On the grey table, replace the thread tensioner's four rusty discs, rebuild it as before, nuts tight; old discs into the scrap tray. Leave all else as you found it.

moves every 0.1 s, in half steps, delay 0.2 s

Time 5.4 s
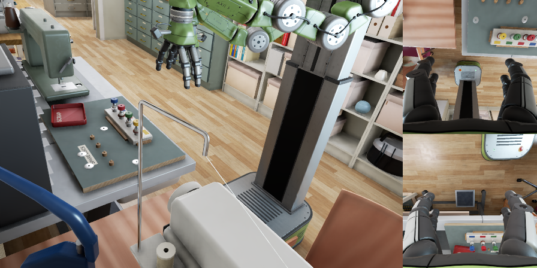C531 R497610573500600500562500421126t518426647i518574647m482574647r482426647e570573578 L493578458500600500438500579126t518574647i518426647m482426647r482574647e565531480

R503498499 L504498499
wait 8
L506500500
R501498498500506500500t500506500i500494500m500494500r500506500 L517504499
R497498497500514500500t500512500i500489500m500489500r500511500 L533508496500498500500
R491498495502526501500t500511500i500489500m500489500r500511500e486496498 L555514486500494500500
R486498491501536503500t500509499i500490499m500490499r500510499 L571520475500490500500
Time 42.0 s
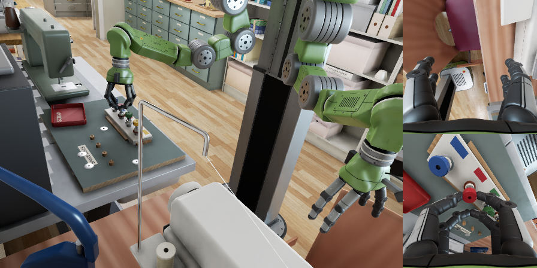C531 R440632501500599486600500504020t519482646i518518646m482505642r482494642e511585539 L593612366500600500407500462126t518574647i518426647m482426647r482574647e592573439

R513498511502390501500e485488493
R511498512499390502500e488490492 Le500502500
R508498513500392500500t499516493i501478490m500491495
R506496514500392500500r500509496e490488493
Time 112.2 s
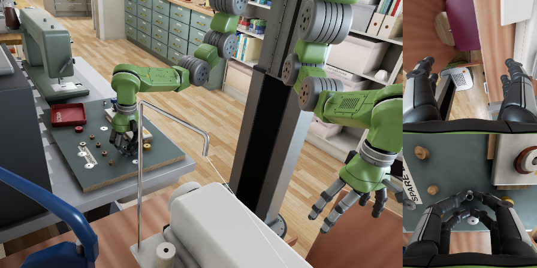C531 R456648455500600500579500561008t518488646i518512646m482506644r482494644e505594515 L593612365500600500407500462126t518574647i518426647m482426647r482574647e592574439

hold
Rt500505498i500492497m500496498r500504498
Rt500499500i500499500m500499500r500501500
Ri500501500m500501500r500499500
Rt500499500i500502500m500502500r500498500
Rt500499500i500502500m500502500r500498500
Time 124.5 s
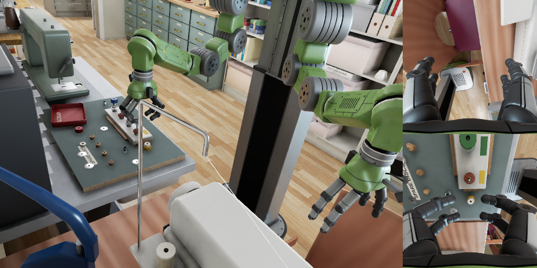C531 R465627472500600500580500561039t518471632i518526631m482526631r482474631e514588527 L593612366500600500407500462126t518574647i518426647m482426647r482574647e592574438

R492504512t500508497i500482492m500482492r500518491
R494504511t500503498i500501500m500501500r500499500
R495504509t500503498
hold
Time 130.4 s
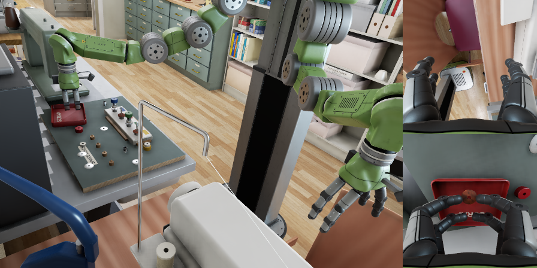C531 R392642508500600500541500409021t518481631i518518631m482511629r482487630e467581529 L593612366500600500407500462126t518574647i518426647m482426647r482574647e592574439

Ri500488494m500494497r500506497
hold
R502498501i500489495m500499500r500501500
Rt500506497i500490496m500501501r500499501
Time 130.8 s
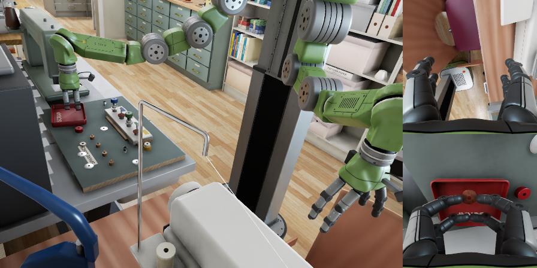C531 R392642508500600500541500409021t518481631i518518631m482506627r482492627e467582529 L593612366500600500407500462126t518574647i518426647m482426647r482574647e592574439

Rt500505497i500492496m500503501r500497501
R502498501t500504498i500493497m500503502
Ri500494497m500504501r500496501
Rt500503498i500495497m500503501
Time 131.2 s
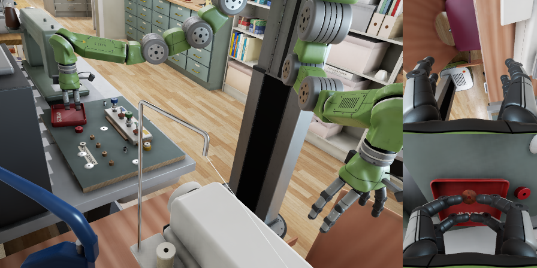C531 R392642508500600500541500409021t518481631i518518631m482508628r482490628e467582529 L593612366500600500407500462126t518574647i518426647m482426647r482574647e592574439

R502500501r500498501
R504506501t500505497i500492496m500498499r500501499
R504514501t500507497i500489495m500495498r500505498
R503522503t500508496i500488494m500494497r500506497
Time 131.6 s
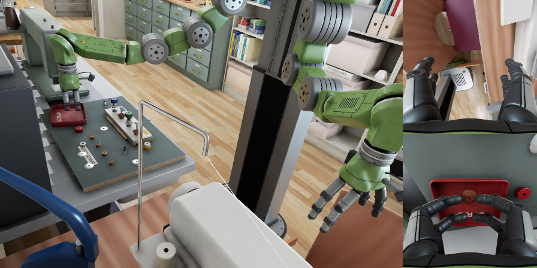C531 R392643508500600500541500409022t518481631i518518631m482511629r482488629e467582529 L593612366500600500407500462126t518574647i518426647m482426647r482574647e592574439

R503526503
R501526503r500502500
R502520501t500507497i500490496m500501501r500499501
R502512501t500506497i500491496m500502501r500498501
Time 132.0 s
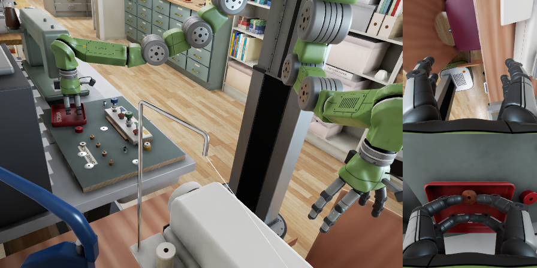C531 R393648508500600500541500409021t518481631i518518631m482506627r482492627e467583529 L593612366500600500407500462126t518574647i518426647m482426647r482574647e592574439

R502506501t501505497i500493497m500503502r500497501
Ri500494497m500503501r500497501
Rt500504498i500495498m500503502r500497502
Rm500503501
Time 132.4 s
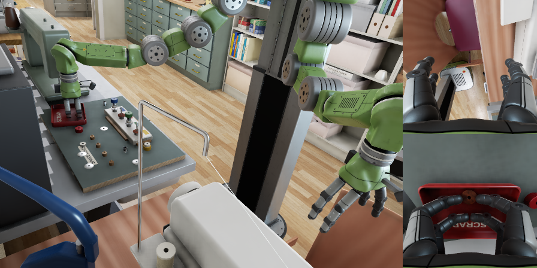C531 R393651508500600500541500409021t518481632i518518631m482508628r482490628e467583529 L593612366500600500407500462126t518574647i518426647m482426647r482574647e592574439

Rt500505497i500493497m500501500r500500501
Rt500502499i500497499m500499500r500501500
Rt501500500i500499500r500501499
Rt500499500i500501500m500500499r500499499
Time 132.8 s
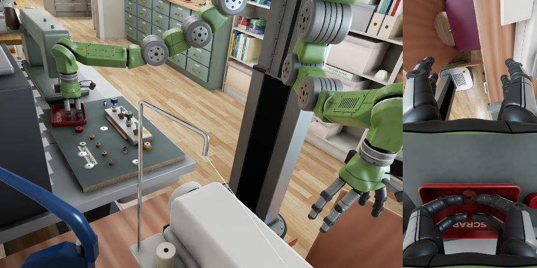C531 R393651508500600500541500409021t519481631i518518631m482511629r482488629e467583529 L593612366500600500407500462126t518574647i518426647m482426647r482574647e592574439

Rt500498500i500502500m500502500r500498500
Rt500497500i500503500m500504500r500496500
Rt500494499i500508499m500512501r500489501
Rt500496499i500505499m500512501r500490501
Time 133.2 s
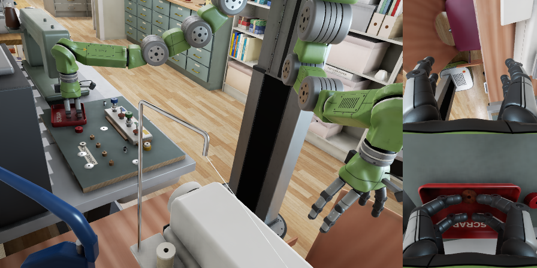C531 R393651508500600500541500409024t519479631i518519632m482511629r482488629e467583529 L593612366500600500407500462126t518574647i518426647m482426647r482574647e592574439

Rt500498499m500509501r500492501
Rt500501500r500496501
Rm500502501
hold
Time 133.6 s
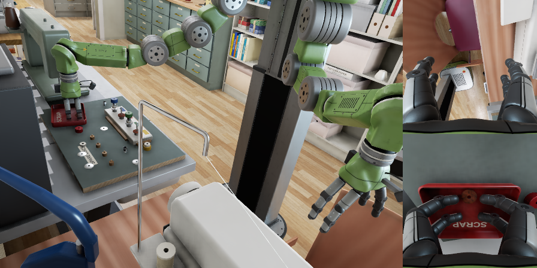C531 R393651508500600500541500409034t519475630i518524631m482522630r482477630e467583529 L593612366500600500407500462126t518574647i518426647m482426647r482574647e592574439

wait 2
R501496503
R501492503
R504488501
R507474498500494500500
R514456494500484500500
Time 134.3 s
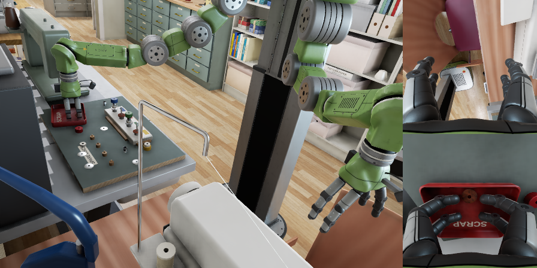C531 R393650508500600500541500409033t519476631i518524631m482524631r482476630e467583529 L593612366500600500407500462126t518574647i518426647m482426647r482574647e592574439

R531442483500466500500
R559440468503446499500
R579444458503434499500
R591456454501430498500
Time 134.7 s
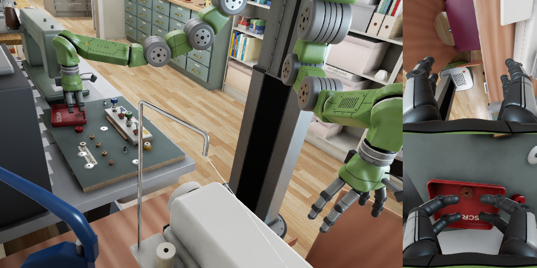C531 R396642506499600500553500415033t519476631i518524631m482524631r482476630e470584529 L593612366500600500407500462126t518574647i518426647m482426647r482574647e592574439

R598466452501428498500
R600476450501428498500
R602482451501430496500
R603488454501430496500
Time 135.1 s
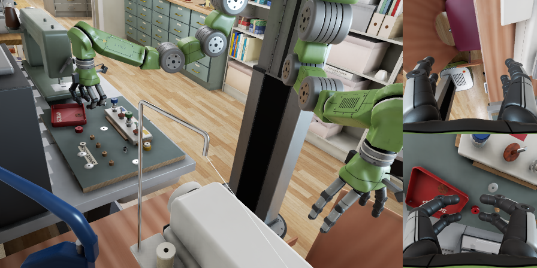C531 R417631495498600500591501458033t519476631i518525631m482524631r482476630e488589526 L593612366500600500407500462126t518574647i518426647m482426647r482574647e592574439

R605494454501428498500
R606498457501428498500
R603502460501428498500
R596508464501428498500
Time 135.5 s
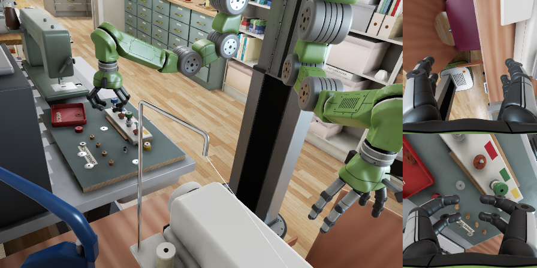C531 R440628485499600500599501511033t519476631i518525631m482524631r482476630e503589527 L593612366500600500407500462126t518574647i518426647m482426647r482574647e592574439

R581516470501440496500
R562522478499460496500e530502510
R538530485499478497500e520508509
R516538495e511514506
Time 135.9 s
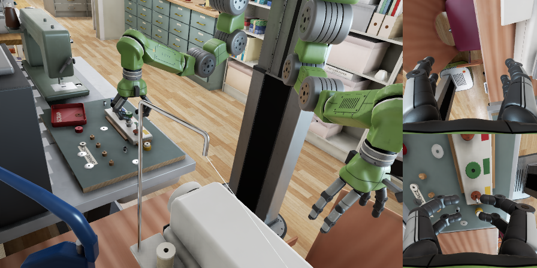C531 R457630478499600501585501552033t519476631i518525631m482524631r482476630e511590528 L593612366500600500407500462126t518574647i518426647m482426647r482574647e592574439

R504540501e505518504
R499536504
R499530504
R501524503
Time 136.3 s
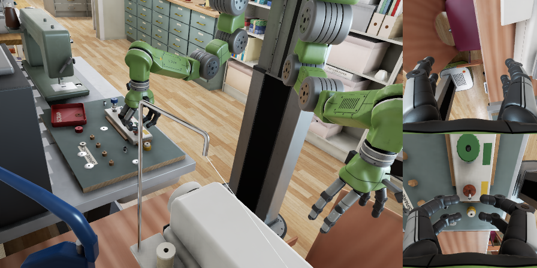C531 R462639476500600501580500560033t519476631i518525631m482524631r482476630e514594530 L593612365500600500407500462126t518574647i518426647m482426647r482574647e592574438

R501518503
R499512502
R499506502
hold
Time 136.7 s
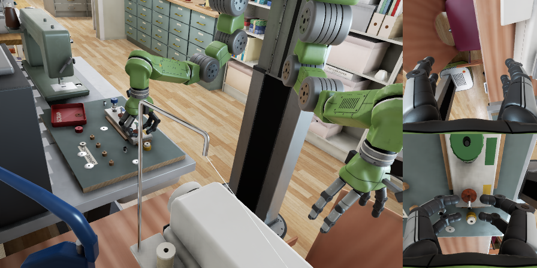C531 R463644476500600500580500560033t519476631i518525631m482524631r482476630e515595530 L593612366500600500407500462126t518574647i518426647m482426647r482574647e592574438

hold
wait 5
Rt500506500i500495500m500495500r500505500
hold
Ri500495500m500495500r500505500
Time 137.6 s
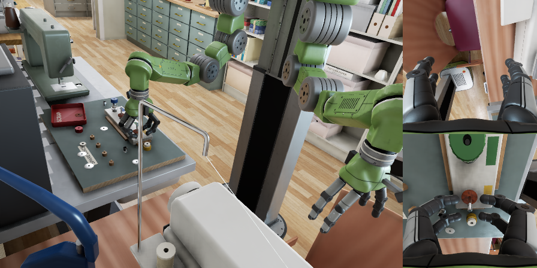C531 R462645476500600500580500560032t519476631i518524631m482524631r482476630e515596530 L593612366500600500407500462126t518574647i518426647m482426647r482574647e592574438

Rt500502500i500495500m500495500r500505500
Rt500497500i500499500m500495500r500505500
Rt500499499i500497499m500497499r500502499
Rt500501498i500495497m500497498r500503498
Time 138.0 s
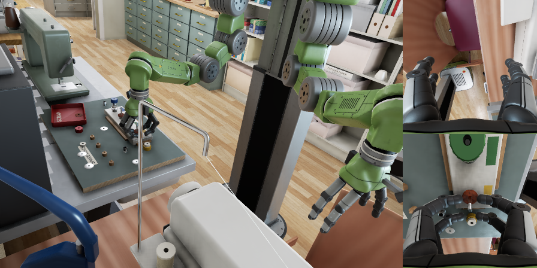C531 R462644476500600500580500560022t519481631i518519631m482517631r482483630e515596530 L593612366500600500407500462126t518574647i518426647m482426647r482574647e592574438

Rt500504499i500493498m500496498r500504498
Rt500504499i500493498
Rt500505498i500492497m500496498r500504498
R499496504t500506497i500491496m500496498
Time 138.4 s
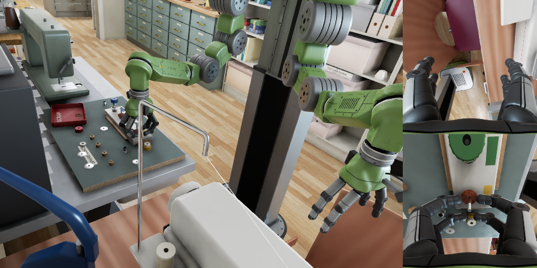C531 R462644476500600500580500560022t519480631i518518631m482512629r482487629e515596530 L593612366500600500407500462126t518574647i518426647m482426647r482574647e592574438

R499492504r500503498
R499482502t500507497i500489495m500497499r500503499
R499472502
R499466502
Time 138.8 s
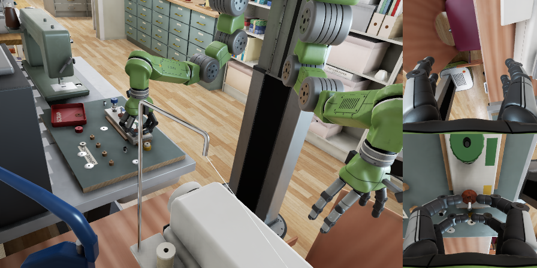C531 R462643476500600500580500560022t519481631i518518631m482509627r482490627e515596530 L593612365500600500407500462126t518574647i518426647m482426647r482574647e592574438

R501464503
R501464503
R499464502
R487470508500506500500t499506497i500490496m500501501r500499501
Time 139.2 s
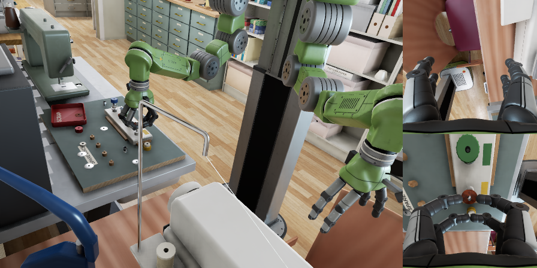C531 R462636476500600500580500560021t519481631i518518631m482508627r482492626e514592530 L593612366500600500407500462126t518574647i518426647m482426647r482574647e592574438

R465478518500516500500t499505497i500491496m500502501
R438488528500534500500i500492496r500498501
R414494537500554500500t500504497i500493496m500502501r500498501
R400500543500568500500m500502501r500498501
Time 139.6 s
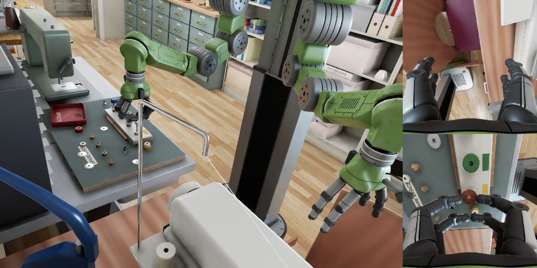C531 R457630478500600500585500553021t518481631i518518631m482509627r482491627e512589529 L593612365500600500407500462126t518574647i518426647m482426647r482574647e592574438

R395502546500572500500t500505497i500492496m500501500
R396506548499572502500t500506496i500491495m500499499r500501499
R398510549501570503500t500507496i500490495m500497498r500503498
R398512549501570503500i500489495
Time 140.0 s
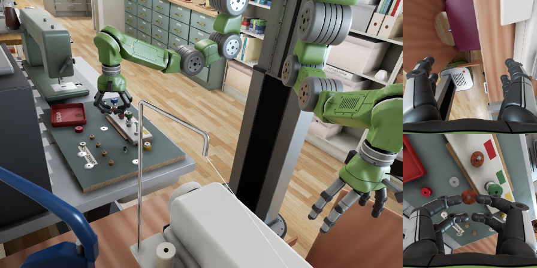C531 R432631488501600500600499498022t518481631i518518631m482510628r482490628e496588526 L593612365500600500407500462126t518574647i518426647m482426647r482574647e592574438

R397516551499572502500
R402522550499572504500r500501500
R409526548501572504500
R421526544501572503500
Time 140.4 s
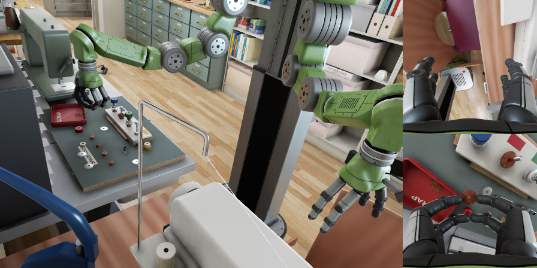C531 R412634497501600500588499452022t518481631i518518631m482508626r482492626e483587526 L593612366500600500407500462126t518574647i518426647m482426647r482574647e592574439

R435526538499572502500
R455524530499560504500i500490496m500500501r500499501
R470518520499540504500
R484510512499522502500t500506497i499491496m500501501r500498501
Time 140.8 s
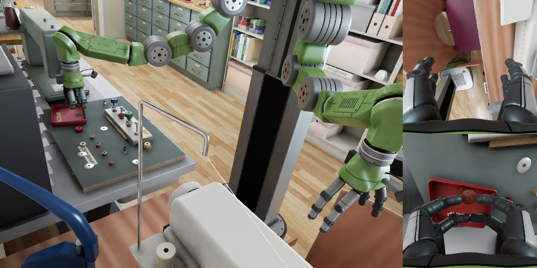C531 R396640506501600500551500414021t518481631i518518631m482508626r482492627e470583528 L593612366500600500407500462126t518574647i518426647m482426647r482574647e592574439

R496504505499510502500t500505498i499492496m500502501
Ri499493496m500503501r500498501
R502498501t500504498i499493496r500498501
Ri499493496
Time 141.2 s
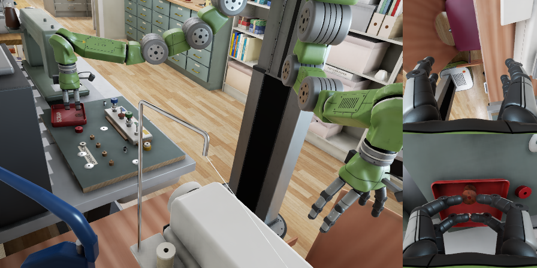C531 R393643509500600500538500407021t518481631i518518631m482509628r482491627e467582529 L593612366500600500407500462126t518574647i518426647m482426647r482574647e592574439

R502500501t501506496i499491495m500499499r500501499
R502506501t501507496i499490494m500497498r500503498
R503514499i499489494
R503520499i499489494
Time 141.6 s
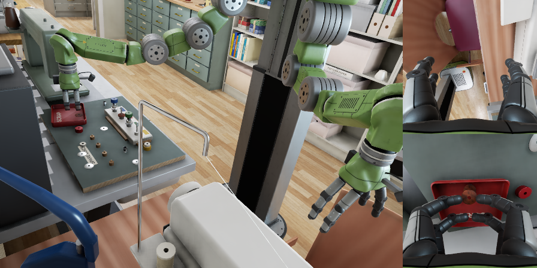C531 R393643508500600500538500408022t519481631i518518631m482510628r482490628e467582529 L593612366500600500407500462126t518574647i518426647m482426647r482574647e592574439

R502522501i499489495
R502522501
R504518501
R503512503
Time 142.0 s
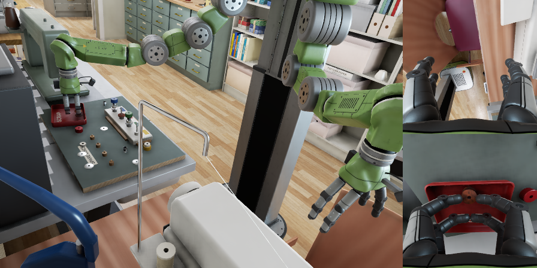C531 R393647508500600500538500407021t519481631i518518631m482508626r482492626e467583529 L593612366500600500407500462126t518574647i518426647m482426647r482574647e592574439

R501504503
hold
hold
Ri499490496m500500501r500500501
hold
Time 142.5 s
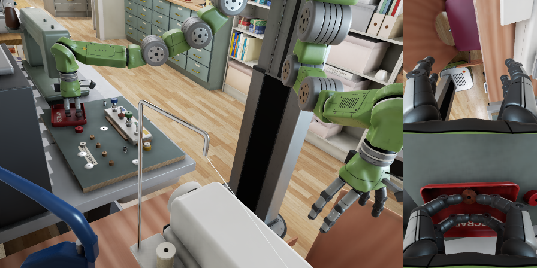C531 R393650508500600500538500408021t519481631i518518631m482508626r482492626e467584529 L593612366500600500407500462126t518574647i518426647m482426647r482574647e592574439

Rt500503498i500495497
Rt500499500i500500499m500500499r500500499
Ri500501499m500501499r500499499
Rt500498500i500502500m500502499r500498499
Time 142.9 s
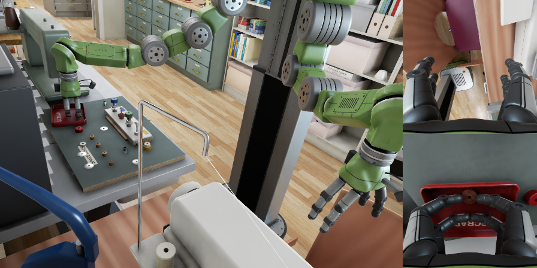C531 R393650508500600500538500408021t519481631i518518631m482508627r482492627e467584529 L593612366500600500407500462126t518574647i518426647m482426647r482574647e592574439

Rt500497500i500504500m500506501r500494501
Rt500494500i500507500m500513503r500487503
Rt499497500i500505500m500513503r500487503
Rm500510503r500490503
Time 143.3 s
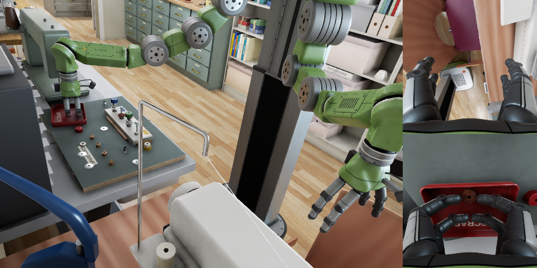C531 R393650508500600500538500408025t519479631i518520631m482510626r482490626e467584529 L593612366500600500407500462126t518574647i518426647m482426647r482574647e592574439

hold
hold
hold
hold
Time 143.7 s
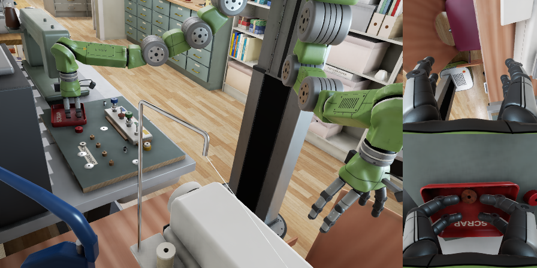C531 R393650508500600500538500408033t518475631i518525631m482523630r482477630e467584529 L593612366500600500407500462126t518574647i518426647m482426647r482574647e592574439

hold
R502496501
R502492501
R502488501
R506478500500490500500
R513460498500476500500
R532448491500452500500
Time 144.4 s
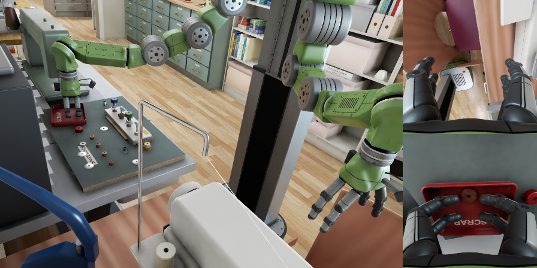C531 R393649508500600500538500408033t518476631i518525631m482523630r482476630e467584529 L593612366500600500407500462126t518574647i518426647m482426647r482574647e592574439

R559444486500422500500
R583452483501402498500
R596462483501398498500i500499500
R604472485501398498500
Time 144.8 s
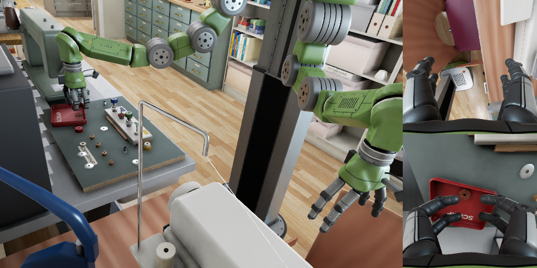C531 R400639506499600500569500427033t518476631i518525631m482523630r482476630e474586529 L593612366500600500407500462126t518574647i518426647m482426647r482574647e592574439

R609482489503398499500
R608490491503396499500
R601496495501396496500
R587502499501412496500e567490520
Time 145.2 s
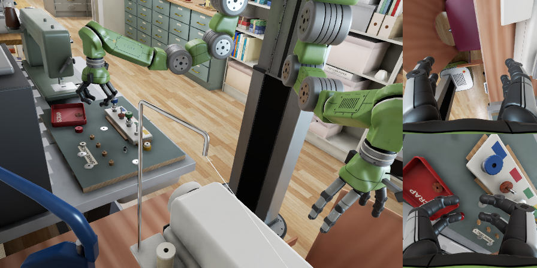C531 R422632503498600500600502496032t518476631i518524631m482523630r482476630e491590531 L593612366500600500407500462126t518574647i518426647m482426647r482574647e592574439

R568508499501440498500
R544520500501466498500
R520534502
R504536501
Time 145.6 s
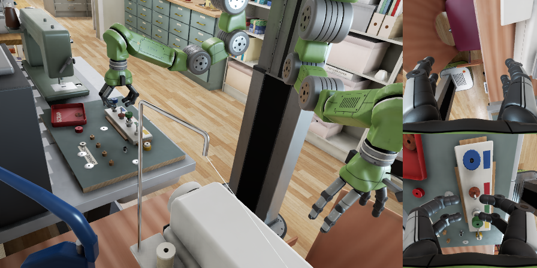C531 R440632502499600500583501556032t518476631i518524631m482523630r482476630e508590535 L593611366500600500407500462126t518574647i518426647m482426647r482574647e592574439

R500534500
R499528502
R501522503
R501516503
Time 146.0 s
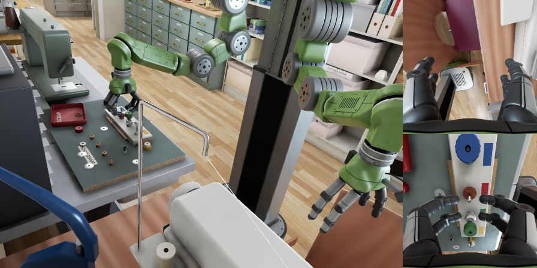C531 R443640502500600501580500560032t518476631i518524631m482523630r482476630e510593536 L593612365500600500407500462126t518574647i518426647m482426647r482574647e592574439

R501510503
R501506503
hold
hold
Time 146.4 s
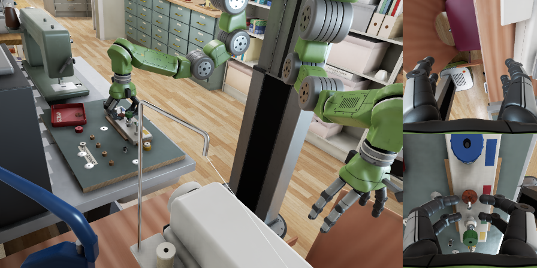C531 R443644502500600501580500560032t518476631i518524631m482523630r482476630e510595536 L593612366500600500407500462126t518574647i518426647m482426647r482574647e592574439

hold
Rt500505500i500495500m500495500r500505500
hold
Rt500505500i500495500r500505500
Rt500503500i500495500m500495500r500505500
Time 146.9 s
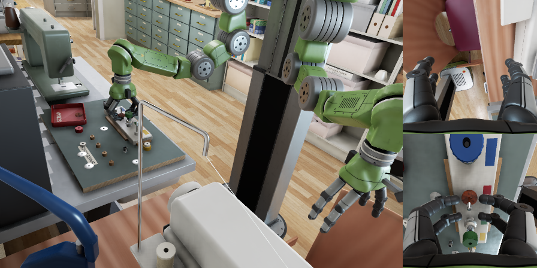C531 R443644502500600500580500560027t518478631i518521631m482521630r482478630e510595536 L593612366500600500407500462126t518574647i518426647m482426647r482574647e592574439

Rt500499500i500495500r500505500
Rt500499499i500497498m500498499r500502499
Rt500502498i500495497m500497498r500503498
hold
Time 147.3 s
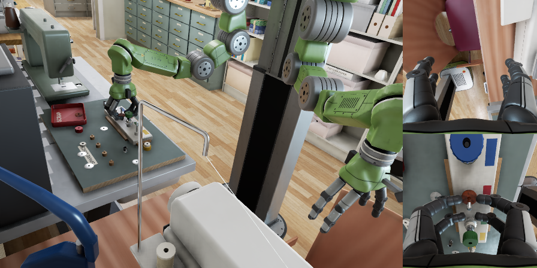C531 R443644502500600501580500560022t518480631i518518631m482516630r482484630e510595536 L593612366500600500407500462126t518574647i518426647m482426647r482574647e592574439

R500496500t500506498i500493497m500495498r500505498
R499492502i500492497m500495499
R499482502t500507497i500490496m500495498r500505498
R502474501i500489495m500496499
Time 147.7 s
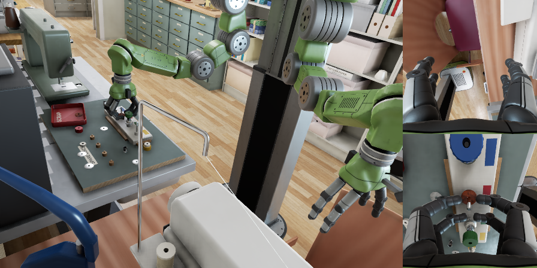C531 R443643502500600500580500560022t518480631i518518631m482512628r482489628e510595536 L593612366500600500407500462126t518574647i518426647m482426647r482574647e592574439

R502468501t500508496i500487494m500496498r500504498
R501466503t500506497i500490496m500500501r500500501
R499464502t500507497i500489496m500500501r500500501
R499466502t501505498i500492497m500503502r500497502
